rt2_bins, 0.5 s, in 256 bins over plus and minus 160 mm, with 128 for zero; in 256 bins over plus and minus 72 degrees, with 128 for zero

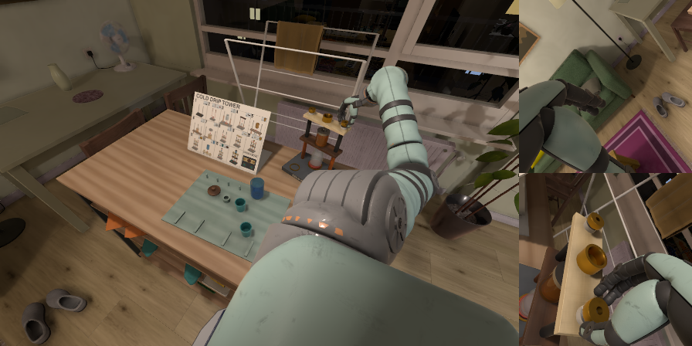R 54 -793 286, 0 1 -100, 68 -74 -1, 30, tips 13 18 104, 20 60 105, 5 60 106. L 460 318 527, 0 0 -100, -100 0 0, 81, tips 13 10 103, 18 -89 104, 3 -90 105. Base. Head -63 46. Camera 29 -73 698, 31 -62 -72, -89 -46 0

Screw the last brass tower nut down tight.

0 128 127 128 128 128 96 188 128 130 128 128 122 128 128 126 128 128 128 128 128 128 128 0 128 128 128 128 128 128 128 128 128 128 128 128 128 128
